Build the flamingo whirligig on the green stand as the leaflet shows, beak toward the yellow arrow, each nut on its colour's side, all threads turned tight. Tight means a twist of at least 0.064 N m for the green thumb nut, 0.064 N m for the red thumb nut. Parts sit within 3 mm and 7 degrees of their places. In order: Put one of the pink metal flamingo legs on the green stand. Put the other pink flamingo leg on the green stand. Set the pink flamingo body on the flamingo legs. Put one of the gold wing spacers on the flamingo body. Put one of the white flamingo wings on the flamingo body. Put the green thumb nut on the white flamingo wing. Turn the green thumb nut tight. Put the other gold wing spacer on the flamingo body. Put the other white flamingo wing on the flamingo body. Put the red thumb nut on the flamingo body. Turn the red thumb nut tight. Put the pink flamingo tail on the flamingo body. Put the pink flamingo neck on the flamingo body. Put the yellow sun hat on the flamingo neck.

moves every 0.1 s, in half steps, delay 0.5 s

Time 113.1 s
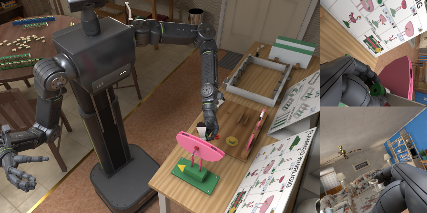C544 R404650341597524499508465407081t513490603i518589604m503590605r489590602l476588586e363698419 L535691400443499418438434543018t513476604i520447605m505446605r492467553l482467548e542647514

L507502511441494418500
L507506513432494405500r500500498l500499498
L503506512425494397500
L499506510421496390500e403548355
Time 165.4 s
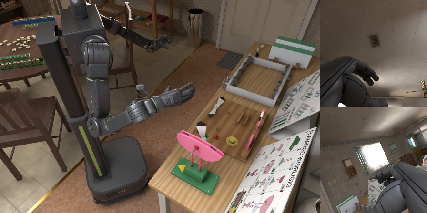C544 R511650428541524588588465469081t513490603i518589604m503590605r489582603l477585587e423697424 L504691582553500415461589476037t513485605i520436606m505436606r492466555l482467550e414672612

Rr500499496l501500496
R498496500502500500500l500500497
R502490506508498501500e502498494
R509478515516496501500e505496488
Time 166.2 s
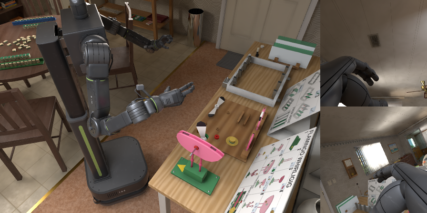C544 R511650428541524588588465469081t513489603i520589604m505590605r492534557l482533551e423697424 L504691582553500415461589476037t513485605i520436606m505436606r492466555l482467550e414672612

R527424572581470521500e517474451
R525422580594464530500e520470445
R523426582605456541500e522464441
R521432580617446554500e528458438
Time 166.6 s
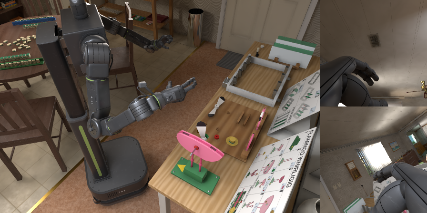C544 R514644433536510593590472468081t513489603i520589604m505590605r492533556l482533550e425696420 L504691582553500415461589476037t513485605i520436606m505436606r492466555l482467550e414672612

R521442574628438567500e532452434
R526454560637430583500e541444433
R535468544646424598500e549436431
R550482527653418615500
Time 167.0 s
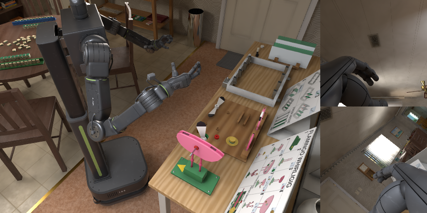C544 R518630445521472593597496477081t513489603i520589604m505590605r492533555l482533550e428691411 L504691582553500415461589476037t513485605i520436606m505436606r492466555l482467550e414672612

R567500515660418629500
R582520507663420641500
R588544508662430651500e574396443
R583568512656444657500e572388449
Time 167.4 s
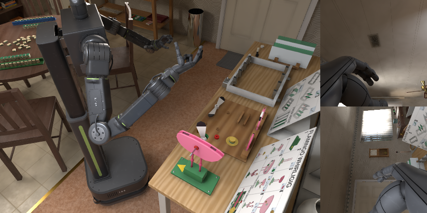C544 R522619455515422560591534522081t513489603i520589604m505590605r492533555l482533550e434683401 L504691582553500415461589476037t513485605i520436606m505436606r492466555l482467550e414672612

R567590517650462658500e567380452
R545606517640480658500e561382464
R521616513630502657500e554378470
R498618504618522652500e546380477
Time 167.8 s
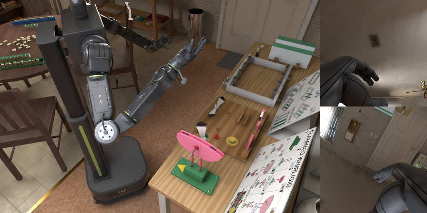C544 R534619456562421501537530588081t513489603i520589604m505590605r492533555l482533550e445670391 L504691582553500415461589476037t513485605i520436606m505436606r492466555l482467550e414672612

R476618492605542643500e539388487
R457610479587560630500e531392490
R446598468570572615500e524406496
R439584458553578600500e520414497
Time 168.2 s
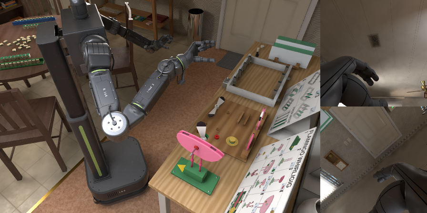C544 R546636458599506486516469594081t513489603i520589604m505590605r492533555l482533550e455653385 L504691582553500415461589476037t513485605i520436606m505436606r492466555l482467550e414672612

R437568452539578583500e514426499
R439554450527574568500e510434503
R445540452516566553500e504444500
R453528459511554539500e502456502 Le502504502
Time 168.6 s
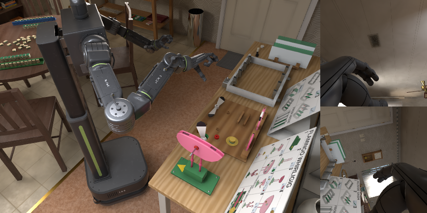C544 R544655458567574493560452565081t513489603i520589604m505590605r492533555l482533550e459640383 L504691582553500415461589476037t513485605i520436606m505436606r492466555l482467550e414672612

R464518468506540526500e502468504
R475508480503524516500e500478502
hold
R492500493500504504500
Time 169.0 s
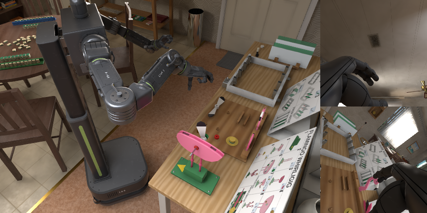C544 R532669450516599498597484516081t513489603i520589604m505590605r492533555l482533550e461626383 L504691582553500415461589476037t513485605i520436606m505436606r492466555l482467550e414671612

hold
hold
hold
hold
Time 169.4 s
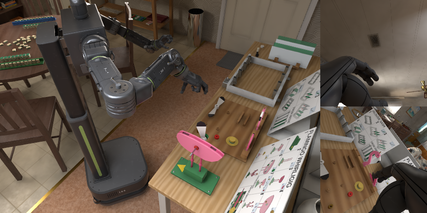C544 R527672446502600500600498495081t513489603i520589604m505590605r492533555l482533550e461622383 L504691582553500415461589476037t513485605i520436606m505436606r492466555l482467550e414672612

hold
hold
Re500526496
hold
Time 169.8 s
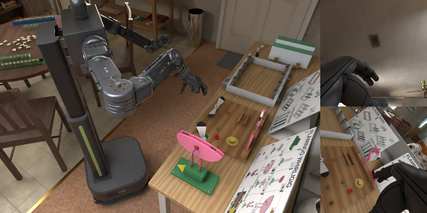C544 R526673445500600500600500493081t513489603i520589604m505590605r492533555l482533550e461622383 L504691582553500415461589476037t513485605i520436606m505436606r492466555l482467550e414672613

R498510498t500505501i500492501m500495500
R502532496t500510501i500487501m500489500
R508560495502498500500t500511501i500486501m500488500
R513590491504496500500t500513500i500489500m500488500e500548502
R517610491t500512500i500489500m500488500e498566504
R518622493t500512500i500489500m500488500e497594512
R522628501502498498500t500513500i500489500m500488500
